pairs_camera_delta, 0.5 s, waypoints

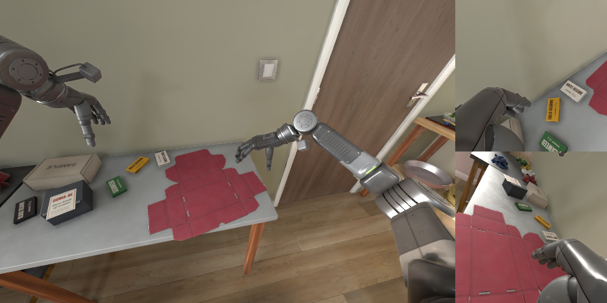R 95 45 615, -22 78 58, -96 -27 -1, 96, tips 15 -12 123, 21 106 124, 4 106 125, -13 107 122, -28 104 102. L -360 -58 469, -1 77 63, 24 62 -75, 96, tips 15 12 123, 21 -106 124, 4 -106 125, -13 -107 122, -28 -104 102. Base. Head -14 37. Camera 1390, 1 -77 -63

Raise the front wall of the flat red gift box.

R: position x=+3 y=+5 z=-6 rotation rx=-3.3 ry=-0.6 rz=+0.6 thumb thumb_x=+0 thumb_y=+0 thumb_z=+0 | L: position x=+110 y=+123 z=+64 rotation rx=+7.2 ry=+8.9 rz=+13.6
